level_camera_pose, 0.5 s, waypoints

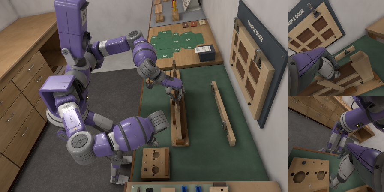R -127 780 531, 12 99 4, -83 8 55, 34, tips 16 12 113, 16 78 109, 6 43 74, -10 40 66. L 35 675 694, 5 100 -1, -100 5 1, 7, tips 14 -33 124, 23 -54 126, 7 -56 125, -10 -44 56. Base. Camera 908, -13 67 73, 98 19 0
R468695383512599504417508555034t500500500i500500500m500500500r500500500 L509669424505600499400505501007t500500500i500500500m500500500r500500500 B500500500

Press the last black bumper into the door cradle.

R463701369496600502410495543018t501510493i501489499 L509661424505600500400505501022t501506500i501489499m500491500r500503509
